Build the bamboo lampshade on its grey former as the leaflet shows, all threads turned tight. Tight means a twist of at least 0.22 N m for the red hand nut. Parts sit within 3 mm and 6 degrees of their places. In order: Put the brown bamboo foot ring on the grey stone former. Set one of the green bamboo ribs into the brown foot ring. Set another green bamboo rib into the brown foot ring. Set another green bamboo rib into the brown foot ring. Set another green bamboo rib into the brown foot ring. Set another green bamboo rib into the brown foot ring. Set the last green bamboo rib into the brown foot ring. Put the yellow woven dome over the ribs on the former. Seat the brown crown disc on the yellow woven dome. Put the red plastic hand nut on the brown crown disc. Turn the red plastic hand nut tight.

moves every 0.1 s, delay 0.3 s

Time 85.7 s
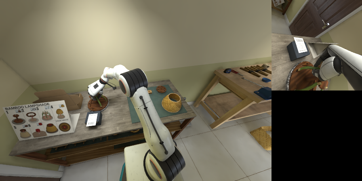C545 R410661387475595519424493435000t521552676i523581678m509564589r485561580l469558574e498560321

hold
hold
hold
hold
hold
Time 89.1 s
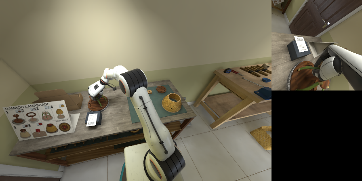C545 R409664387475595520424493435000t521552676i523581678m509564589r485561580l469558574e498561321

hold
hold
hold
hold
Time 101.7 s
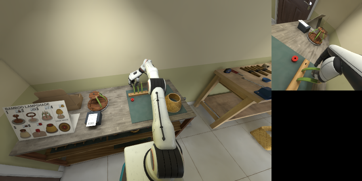C545 R495673440496600502402496480004t521548677i523585678m508562605r486557594l470555584e531592349

Rt500506498i500497498
Rt500511498i500494497m501500497r500500497l500501497
Rt501514497i500491496m501500495r500500496l501500496
R500498499r500500496l501501496
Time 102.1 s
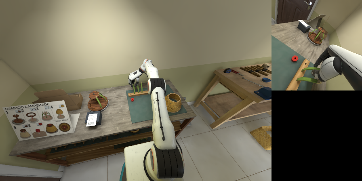C545 R495673440496600502402496480001t521549677i524580679m508562605r486557594l470555584e531592349

R500492499m501500495r500500496l501501496
R500486499t501511497m500500496r500500496
R499480499i502490497m500500496r500501496l500501497
R496481497499501499500t501507498i501493498m500500496r500501496l500501497
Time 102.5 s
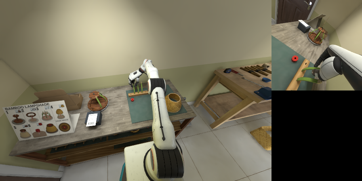C545 R495673440496600502402496480000t521552677i523580678m509562601r486557590l470556581e531592349

R482487489494505496500t501505499i501495499m500500496r500501496l500501497
R466495481490509492500m500501497r499502498
R452495475489512490500t501506498i501494498
R446491472490514489500t501508498i501493498r499501499
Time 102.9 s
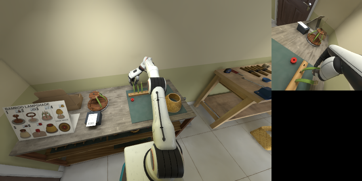C545 R494666440496600501402497481000t521552677i523581678m509562596r486558585l470558576e531590348

R444488470492514489500i501492497m500500498r500501498l500501499
R445487470494513490500t501510497i501491497m500500497
R444484470496512492500i501490497r500502498l500501498
R445483470498512492500t501511497r500501498
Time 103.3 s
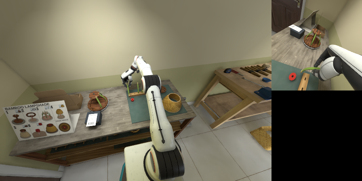C545 R476663429509598484400509498000t521552677i523580678m509563593r486559583l469558575e520583344

R447483470500513493500m500501499
R447483469501513493500i502489496
R448483468503513493500
R448484467504514493500
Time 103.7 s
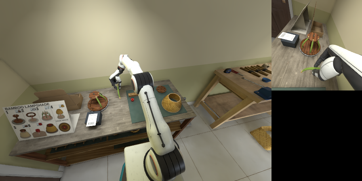C545 R449656414520594474405525518000t520552677i523580678m509563590r486561580l469559573e505571333

R447485467505516494500
R447487468507517494500
R447490470510520494500
R448495474512523494500
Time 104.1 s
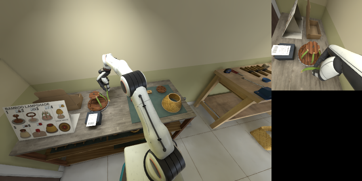C545 R428650402525593472413534536000t520552677i523580678m509564590r486561580l469559572e497566325

R454501482514523496500
R459505489516523498500
R464509496517523500500
R467513502519522501500
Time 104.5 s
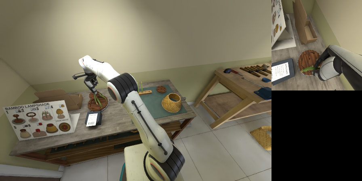C545 R405647390525594477432535565000t520552677i523580678m509564590r486561580l469559572e486563314

R472516507519520503500
R477516509518517504500
R489517508513511503500
R499518505507505502500
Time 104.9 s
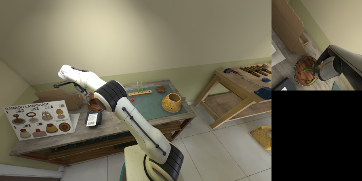C545 R387651389520598492461516591000t520552677i523580678m509564590r486561580l469559572e475567307

R504512503503502501500
Rt501508498i501494498m500500499
Rt501505499i500496499m500499501r500500501l501500501
Rm500499503r500499502l501499502
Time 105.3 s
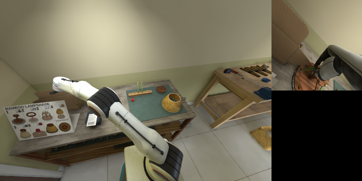C545 R380658393515599507477497597000t520552677i523580678m509564590r486561580l469559572e470573305

Rt501506498m500499504r500499503l501499503
Rm500499503l501499503
R502499500
R503499500
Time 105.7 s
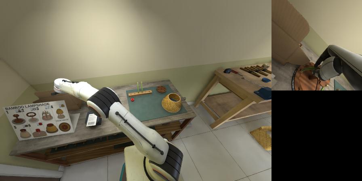C545 R381659393515599507478496597000t520551677i523581678m509564591r486560581l469559573e469573305

R503499500t501505499i501494498m500500501r500500501
hold
hold
Rm500500501l501499499
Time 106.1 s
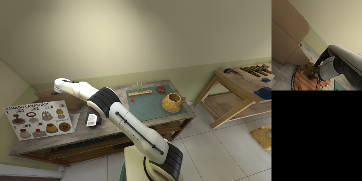C545 R381659393515599507478496597000t520552677i523581679m509563593r486560583l470558576e470573305

hold
Rl501499499
Rl501499500
hold
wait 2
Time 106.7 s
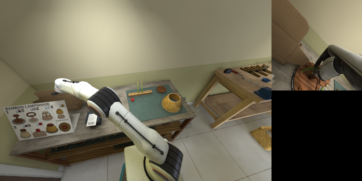C545 R381659393515599507478496597000t520551677i523580678m509563595r486560584l470556576e470573305

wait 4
R501498499
hold
hold
hold
R500503502499502501500
R499506505498504502500
R500508507498504503500
R500507506498504503500
R500505503
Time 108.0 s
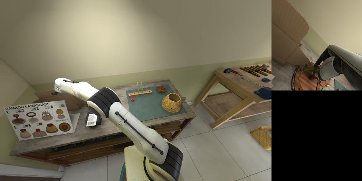C545 R381661394515599506480497598000t520551677i523580678m509563595r486560584l470556576e469574305

R501504501
R502502501501500501500
R502502501
R502501501
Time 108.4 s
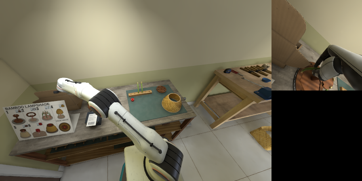C545 R380664396512599503485499599000t520551677i523580678m509563595r486560584l470556576e468578308

R503503501
R502503500
hold
R501500499
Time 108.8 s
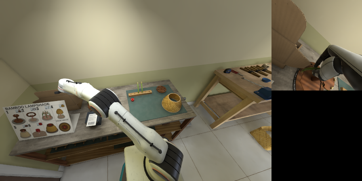C545 R380666397511599503485498599000t520551677i523580678m509563595r486560584l470556576e468578308

R501499499
hold
hold
R504500498501500502500
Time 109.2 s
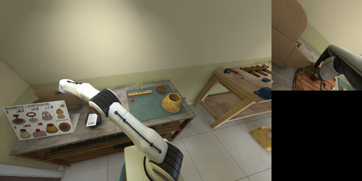C545 R380667397511599503485498599000t520551677i523580678m509563595r486560584l470556576e468578308

R507502497502500504500
R507503497502500504500
R505503498500500503500
R505503501498500502500
R503501504497500501500
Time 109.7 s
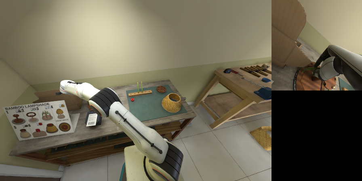C545 R381667397508600505484496599000t521551677i523580678m509563595r486560584l470556576e469575307

R502499501499500501500
R503499498501500502500
R503499498
R502499500500500501500
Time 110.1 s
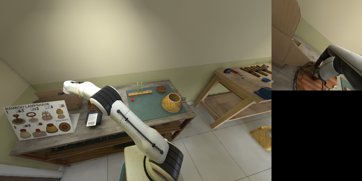C545 R382669397505600503484498599000t521551677i523580678m509563595r486560584l470556576e471574308

hold
hold
hold
Rt500503499i500498499l500499500
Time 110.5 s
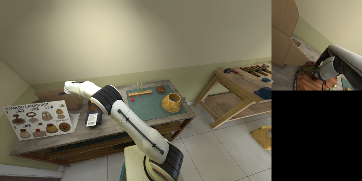C545 R383669397503600504484497599000t521551677i523580678m509563595r486560584l470556576e472572308

Rt500499500i500499500l500500501
Ri500501500l500501500
Rt500498500i500502500l500501500
R502499499t500498500i500503500
Rt500497500
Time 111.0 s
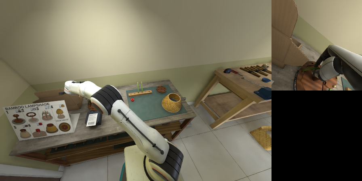C545 R383669397503600504484497599001t521549677i523580678m509563595r486560584l470556576e472572308

Rt500497500i499503500m500500502r500499502l501499502
Rt501499500i499503500m500498505r500499503l501498504
Rt501500499m499499507l501498504
Rt501501499m499500507r499500503
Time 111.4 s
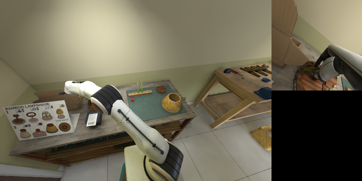C545 R383669397503600504484497599005t520546677i523583678m509563596r486559585l470556576e472572308

R501491499m500500503r499500503l500500503
R500477498m500500503
R504463502499499499500r500500503l500500502
R513456509497496497500l500501502
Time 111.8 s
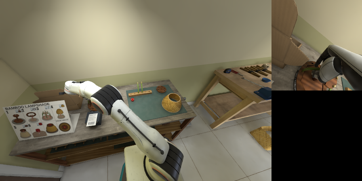C545 R383668397503600504484497599006t521547676i522586678m509562604r486559589l470554581e472572307

R526459518494492495500r500499502
R538465525492488494500r500499502l501501502
R546473528491485493500
R550479527491483494500r500499501
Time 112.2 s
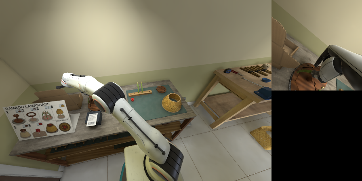C545 R387653400506600501480500598005t521547676i522586678m509561605r486559592l469555583e475568307

R553483526490481495500
R555487526490480496500
R556491525491479497500
R557496523491479499500
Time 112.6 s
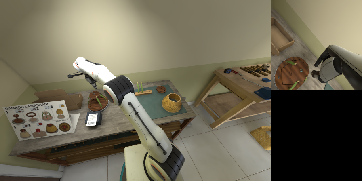C545 R407643411518598491459515590005t521547676i522586678m509561605r486557594l470556585e484565314

R557499521491479501500
R558501521492479502500
R559504519494479503500
R560506518495479504500
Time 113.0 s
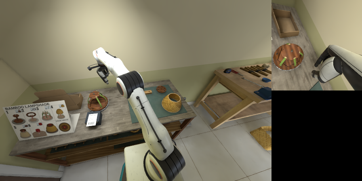C545 R431640421526596486433528569005t521547676i522586678m509561605r486557594l470556585e495565323

R560507517496479506500
R560509516497480507500
R561510515498481508500
R562510513500481508500
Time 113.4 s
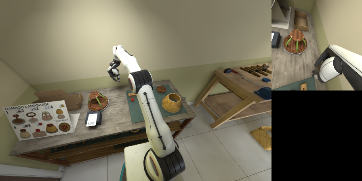C545 R456642430526596487413529541005t521547676i522586678m509561605r486557594l470556585e506568332

R562510512501482509500
R561510510502483510500
R562511509504484510500
R562511507506485510500
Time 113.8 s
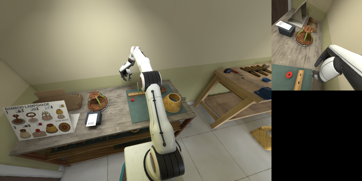C545 R482646437517598494402517512005t521547676i522586678m509561605r486557594l470556585e519574340

R557513505507487509500
R550516504506489508500
R533519503504493505500
R514521502
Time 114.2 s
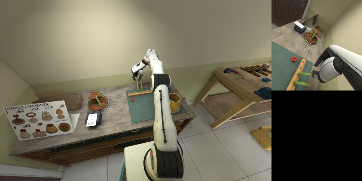C545 R507651442501600505401501488005t521547676i522586678m509561605r486557594l470556585e534581345

R501516500500499499500
R498508499
hold
R500499498
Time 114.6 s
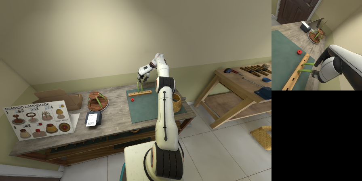C545 R519659444493599510402495480005t521547676i522586678m509561605r486557594l470556585e542588347

hold
hold
hold
hold
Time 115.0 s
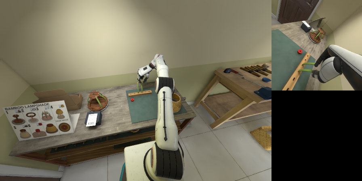C545 R518660444494599510402496479005t521547676i522586678m509561605r486557594l470556585e542589348

hold
hold
R499499499
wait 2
R500499498
hold
R500502499
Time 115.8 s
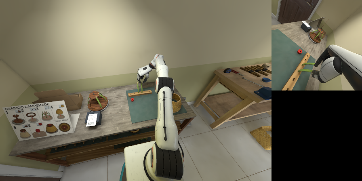C545 R518660444494599510402496479005t521547676i522586678m509561605r486557594l470556585e542589348

R498514499
R496526499500501500500
R496529500
R498523500
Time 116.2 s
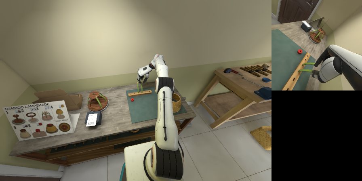C545 R518661444494599510402496479005t521547676i522586678m509561605r486557594l470556585e542589348

R499511500501500500500
R500502499
hold
hold
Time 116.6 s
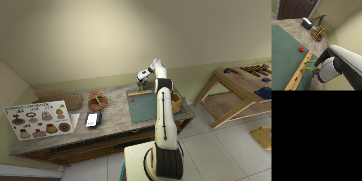C545 R517672445494599510402496480005t521547676i522586678m509561605r486557594l470556585e542593349

Rt500502500i500497500
Rt500504500i501495500
Rt500504500i501495500
Rt500504500i501495500
Rt500499500i500499500
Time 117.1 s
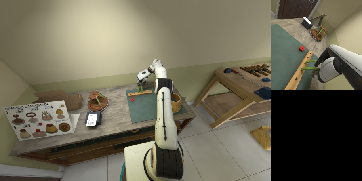C545 R517673445494599510402496480005t521547676i522585678m509561605r486557594l470556585e542592349

Rt500503499i500496499m500500499r500500499l500500499
Rt501507498i501493497m500500496r500501496l500500496
Rt501510497i501491497m500500495r500500496l501500496
Rm500500495r500500496l501501496
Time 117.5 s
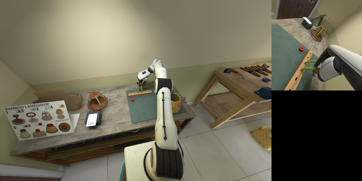C545 R517672445494599510402496480000t521550677i523581679m509561605r486557594l470556585e542592349

R500493499t500510497i501492497m500500495r500500496l501501496
R500487499i502491497m500500496r500501496
R500483498m500500496r500501496l501501497
R500482495t501509497m500500496r500501496l500501497
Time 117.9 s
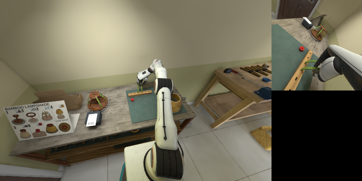C545 R517673445494599510402496480000t522551676i523580678m509562600r486557589l470556581e542592349

R501483485
R503484473i501491497m500500496r500501496l500501497
R503485466m500500496l500501497
R503487468
